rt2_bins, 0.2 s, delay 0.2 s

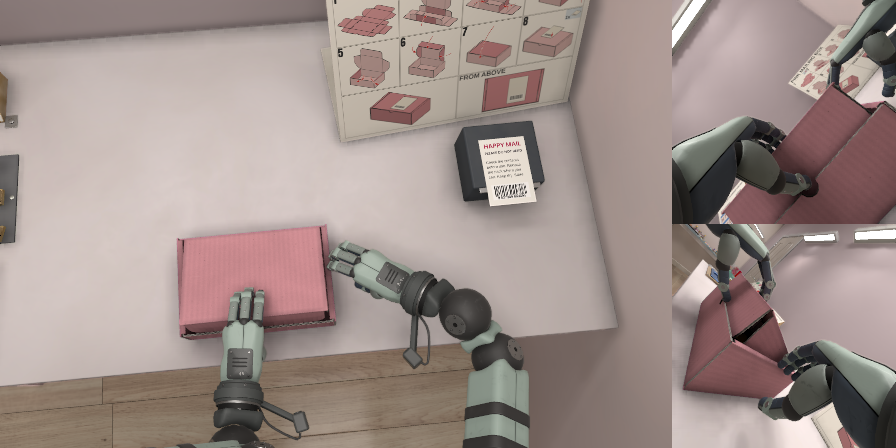R 671 -46 869, 16 50 -85, 37 77 52, 44, tips 12 11 104, 18 68 105, 4 68 105, -11 68 102. L 592 80 904, 65 7 -76, -75 -9 -65, 47, tips 12 -9 105, 18 -68 105, 3 -68 106, -10 -65 103. Base. Camera 502 -41 1785, 26 2 -97, 12 -99 1

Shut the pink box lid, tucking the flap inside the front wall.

0 128 128 128 128 128 128 161 128 128 128 128 128 128 128 128 128 128 128 128 124 125 127 126 146 128 89 128 130 128 127 125 128 128 125 128 128 125 127 128 128 128
